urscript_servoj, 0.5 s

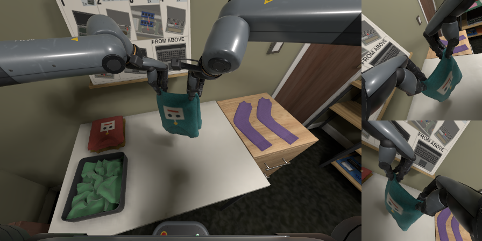R joints 113 70 -91 115 -96 62 -106, 504 -37 351, 2 13 -99, 100 5 2, 2, tips 19 34 124, 24 53 126, 6 53 125, -13 49 121. L joints 93 79 -78 126 94 -48 34, 533 67 347, -7 -12 -99, -77 64 -3, 2, tips 13 -35 124, 24 -52 125, 6 -54 127, -13 -47 121. Torso joints 738. Base. Head 0 49. Camera 128 -1 640, 66 0 -75, 0 -100 0
servoj([1.9743, 1.2270, -1.5927, 2.0106, -1.6821, 1.0874, -1.8527]) # right
rq_move(249) # right
set_thumb([0.019, 0.034, 0.124]) # right
set_index([0.024, 0.053, 0.126]) # right
set_middle([0.006, 0.053, 0.125]) # right
set_ring([-0.013, 0.049, 0.121]) # right
servoj([1.6262, 1.3844, -1.3619, 2.1911, 1.6445, -0.8380, 0.5859]) # left
rq_move(250) # left
set_thumb([0.013, -0.035, 0.124]) # left
set_index([0.024, -0.052, 0.125]) # left
set_middle([0.006, -0.054, 0.127]) # left
set_ring([-0.013, -0.047, 0.121]) # left
set_torso([0.738])
set_base([0.000, 0.000, 0.0000])
set_head([0.0000, 0.8494])

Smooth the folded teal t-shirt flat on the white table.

servoj([1.9746, 1.2263, -1.5922, 2.0120, -1.6822, 1.0879, -1.8528]) # right
rq_move(255) # right
set_thumb([0.022, 0.072, 0.105]) # right
set_index([0.022, 0.029, 0.114]) # right
set_middle([0.006, 0.041, 0.119]) # right
set_ring([-0.012, 0.048, 0.121]) # right
servoj([1.6252, 1.3917, -1.3593, 2.1944, 1.6500, -0.8387, 0.5805]) # left
rq_move(255) # left
set_thumb([0.022, -0.072, 0.106]) # left
set_index([0.022, -0.028, 0.114]) # left
set_middle([0.006, -0.038, 0.118]) # left
set_ring([-0.013, -0.048, 0.121]) # left
set_base([0.022, 0.003, 0.2762])
